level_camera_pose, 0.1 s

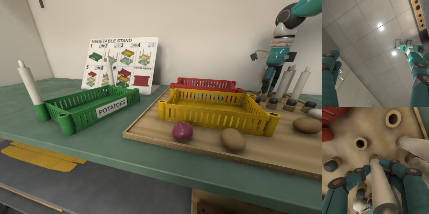R 418 130 473, 2 100 1, 76 -2 65, 12, tips 0 -15 145, 12 15 147, -12 13 146. L -472 -65 -347, 0 100 0, 74 0 67, 126, tips 0 75 145, 12 -74 147, -12 -74 147. Base. Head -42 24. Camera 1051, 0 41 91, 100 0 0
R605533368502600501576498565012t500500500i500500500m500500500 L382484163500600500574500567126t500500500i500500500m500500500 B500500500 E500500

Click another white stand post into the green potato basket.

R605533368502600501576498565000t500529485i500477489m500479490
